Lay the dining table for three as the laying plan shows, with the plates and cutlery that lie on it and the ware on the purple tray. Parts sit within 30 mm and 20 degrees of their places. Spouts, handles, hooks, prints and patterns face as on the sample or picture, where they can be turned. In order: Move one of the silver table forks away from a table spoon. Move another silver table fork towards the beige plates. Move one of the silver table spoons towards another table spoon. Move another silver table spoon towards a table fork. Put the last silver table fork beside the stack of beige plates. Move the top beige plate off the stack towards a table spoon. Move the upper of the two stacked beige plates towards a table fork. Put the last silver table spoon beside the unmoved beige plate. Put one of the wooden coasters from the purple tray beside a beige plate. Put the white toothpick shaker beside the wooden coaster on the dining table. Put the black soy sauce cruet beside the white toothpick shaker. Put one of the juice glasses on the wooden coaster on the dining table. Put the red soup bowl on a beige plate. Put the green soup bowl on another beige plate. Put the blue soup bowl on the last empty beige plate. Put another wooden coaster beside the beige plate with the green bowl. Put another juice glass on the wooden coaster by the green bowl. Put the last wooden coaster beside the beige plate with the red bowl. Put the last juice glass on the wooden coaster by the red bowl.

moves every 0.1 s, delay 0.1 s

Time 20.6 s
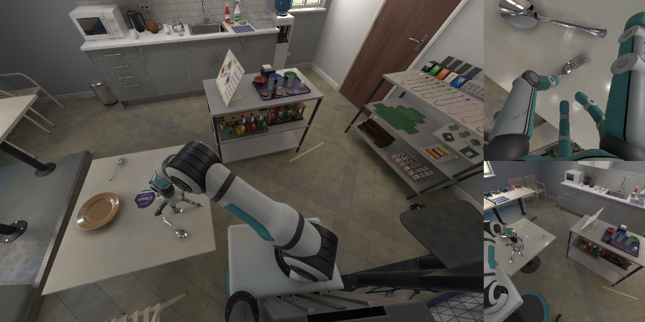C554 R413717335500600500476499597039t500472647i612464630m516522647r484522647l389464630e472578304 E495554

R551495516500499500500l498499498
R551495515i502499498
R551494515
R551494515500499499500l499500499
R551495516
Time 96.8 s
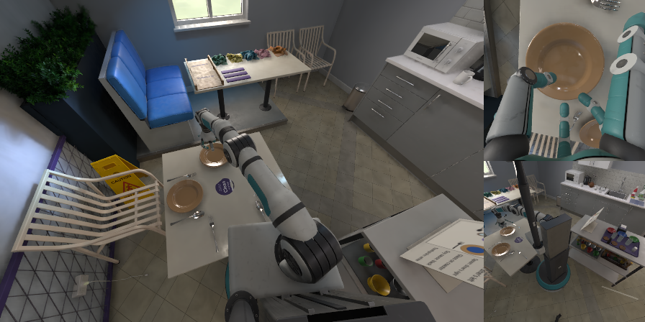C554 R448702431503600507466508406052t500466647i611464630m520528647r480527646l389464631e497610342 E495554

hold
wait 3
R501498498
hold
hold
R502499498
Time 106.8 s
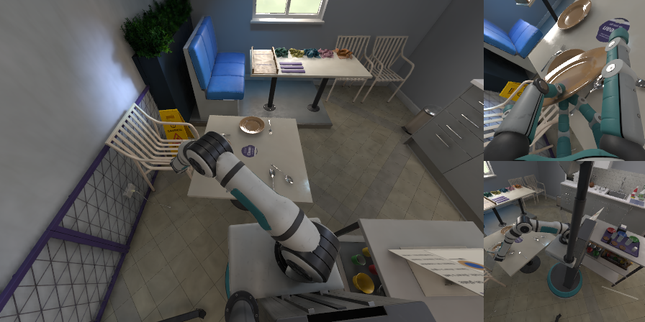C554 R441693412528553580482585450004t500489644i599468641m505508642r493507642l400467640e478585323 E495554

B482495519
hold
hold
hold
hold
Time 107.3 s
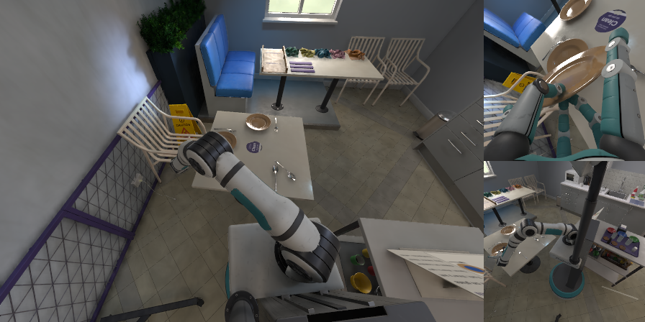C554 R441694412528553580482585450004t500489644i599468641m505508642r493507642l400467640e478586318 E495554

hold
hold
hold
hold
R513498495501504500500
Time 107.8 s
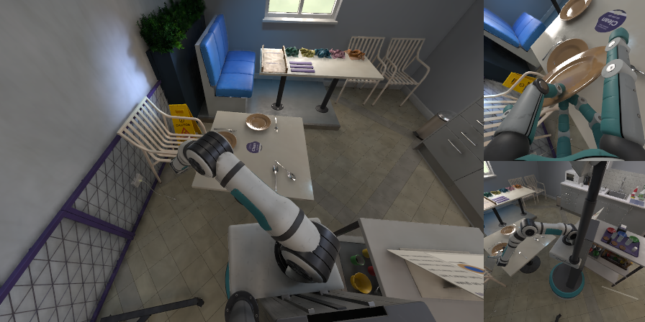C554 R441693411528553580482585450004t500489644i599468641m505508642r493507642l400467640e478585318 E495554

R526498490501508500500
R537497485501511500500
R545497483500514500500
R549498482500515500500
R550498482501516500500
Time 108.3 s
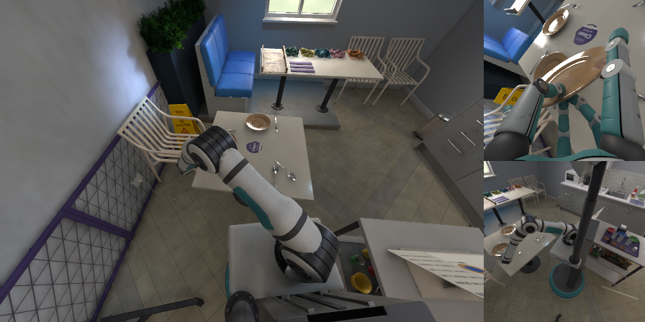C554 R459693405542554573473584454004t500489644i599468641m505508642r493507642l400467640e481580318 E495554

R549498482501516499500
R550498482500516499500
R550498482500516500500
R550498482500516500500
R550499482500516499500
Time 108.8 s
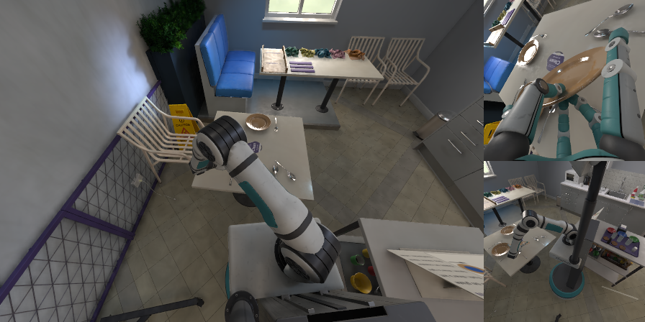C554 R486693395561554558460584463004t500489644i599468641m505508642r493507642l400467640e487574320 E495554

R548501482500515499500
R539511485500512500500
R528522489500509500500
R515530494500505500500
R504533497
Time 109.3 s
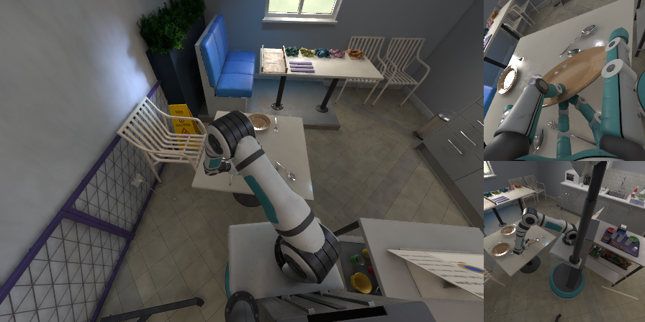C554 R506701388572555542452583472004t500489644i599468641m505508642r493507642l400467640e492574326 E495554

R497530497499500502500
R494526495499500503500
R493523494499500503500
R492522494498500503500
R492520494498500504500
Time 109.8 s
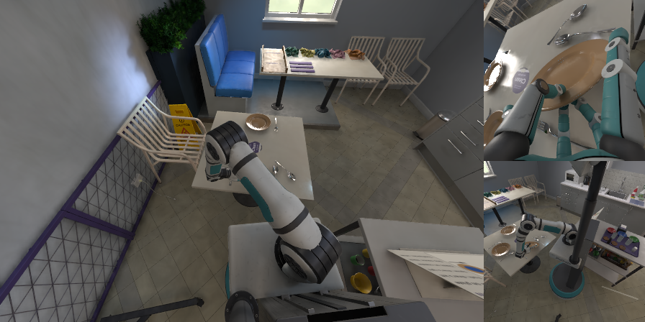C554 R504717386570559540448580471003t500491643i599468641m505508642r493507642l400467640e488586329 E495554

R493519495498499505500
R495515496497499505500t500517487m491487490
R497511497497500506500t500516488
R498509498497500506500
R499509498497500505500
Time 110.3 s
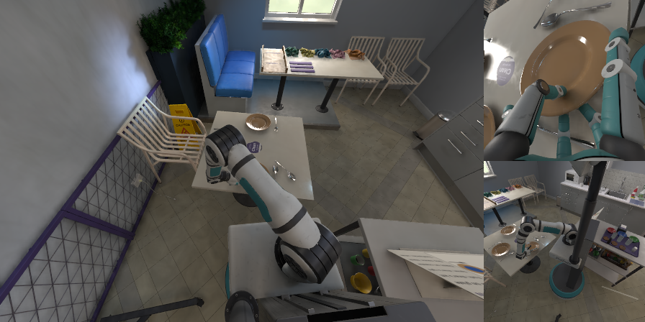C554 R500726384564567538442574467001t500493642i599468641m505507642r494507642l400467640e487590330 E495554

R499509498497500505500m491487490
R499508498497500505500t500515489
R500504498498500504500m490486489r510488490
hold
Rt500514490m490485488r510487489
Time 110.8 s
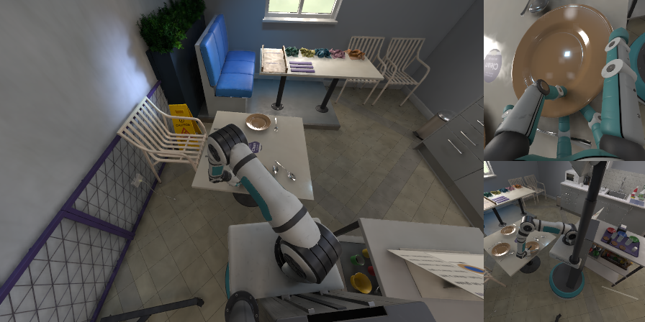C554 R499731383558574534436567463002t500494642i599468641m505508643r494508643l400467640e489590332 E495554

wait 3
R500499500
hold
hold
R501499499
Rt500513491m489485487r510486488
hold
Rt500507496i501500500m494492494r505493494
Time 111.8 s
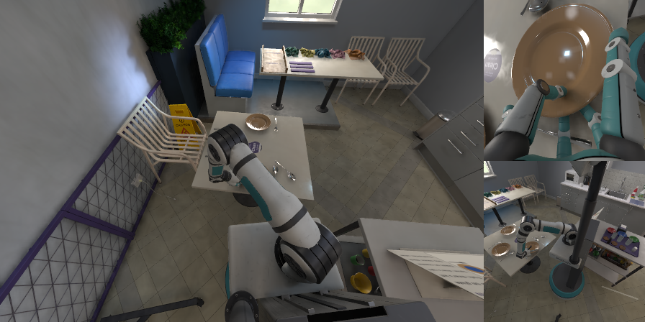C554 R499731384558574534436567463002t500493642i599468641m505508643r494508643l400467640e489590332 E495554

Rt500501500m500500501r501500500
R501499500499500501500t500500499m501500500r500501500
Rt500499499m501500499
Ri499500501m500500498r500500499
R501498499500500501500t500499500m500500499
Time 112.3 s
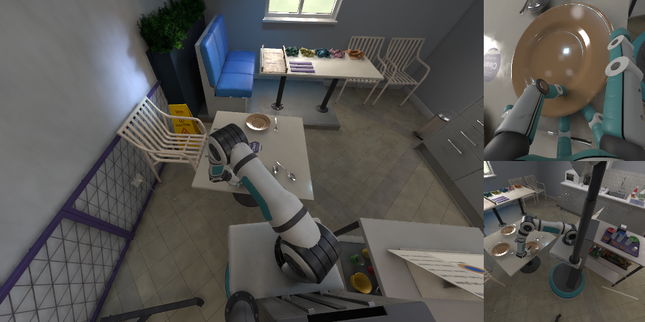C554 R499731384558575533435567462006t500492642i599468640m507510645r493510644l400467640e489590332 E495554

R501498499499500502500t500495501i501500500m502503500r497503500l499500499
R501498499499500503500t500487503i507498495m507509501r493509501l494498495
R502498499498500504500t500483504i509497493m511514502r489514502l495498496
R502498500498500504500t500483503i507498495m514517501r487518501l488496491
R502499500497500505500t500485502i504498496m514518500r486518500
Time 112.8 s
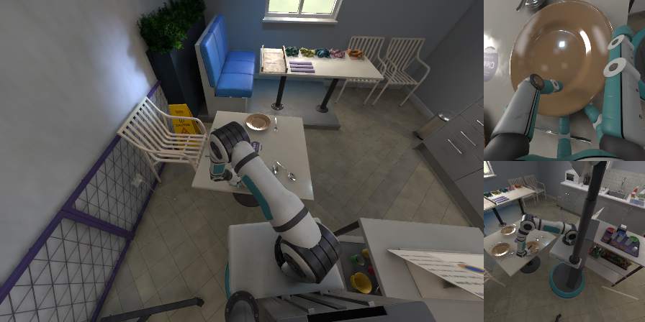C554 R499731384554578532433563461029t500480645i604467637m513519645r486519645l399467639e491588333 E495554

R502500499496500507500t500487501i504498496m514519500r486519500
R502501500495500509500t500489500i506498494m514519500r487520500
R503502500494500511500t500493500m511517501r489518501l496499496
R503503500492500513500m508515502r492515502
R504504499491500514500r494513503
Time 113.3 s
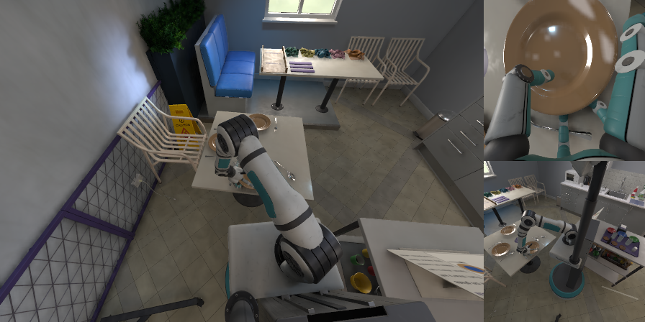C554 R499730384542587525425549457070t500460646i611464631m528534643r472535643l390464632e497583335 E495554

R504504499491500515500m504511503r496511503
R503505499491500516500i501500500m502509504r498510504l498499498
R503505500491500516500m500506504r499508504
R503505500492500514500m499504503r501505503
R502504500493500512500m498501502r502503502l496499496
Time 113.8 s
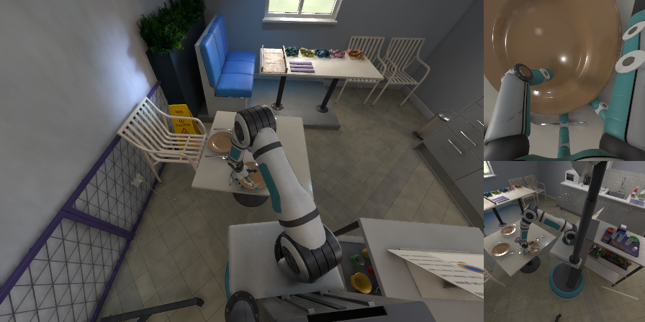C554 R500732384515598509415518451080t500458647i613463629m530541646r470541646l391464632e509578339 E495554

R499503498m497499501r503500501
R498501497499500502500m496497501r503498501
R496501496m496496500r503496500l497499497
R497501496m496496500r503495500
Rm497496499r502495499
